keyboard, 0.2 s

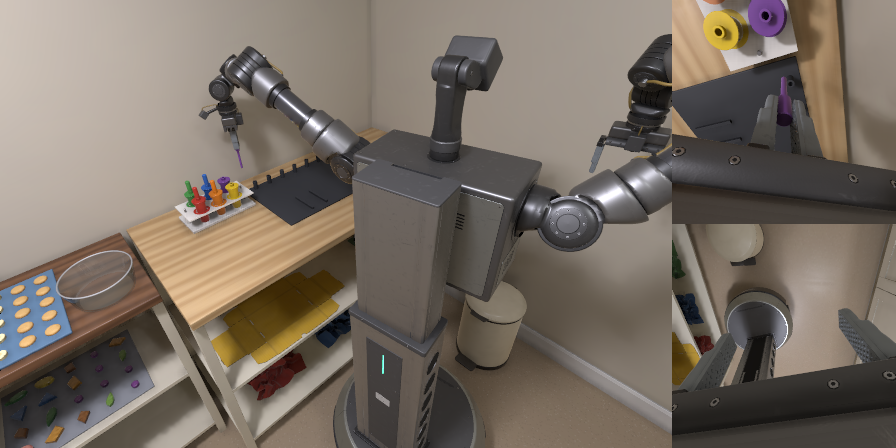R 686 482 811, 0 100 0, 78 0 -63, 110. L -410 536 1271, 1 100 0, -21 0 98, 15. Base. Camera 754, -4 59 81, 100 7 0

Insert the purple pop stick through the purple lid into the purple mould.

L> a32 r7 s29 x6
